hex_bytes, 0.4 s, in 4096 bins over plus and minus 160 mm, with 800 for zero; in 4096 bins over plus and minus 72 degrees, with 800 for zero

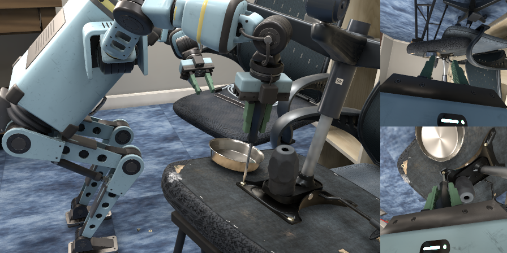R 149 417 844, -9 100 2, 97 9 21, 26. L 57 521 1331, 29 50 -82, 94 0 34, 40. Camera 1227, 1 44 90, 100 -1 0

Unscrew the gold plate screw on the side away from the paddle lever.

7F17D47FB8068012D6FFF8008017FF800800800A21
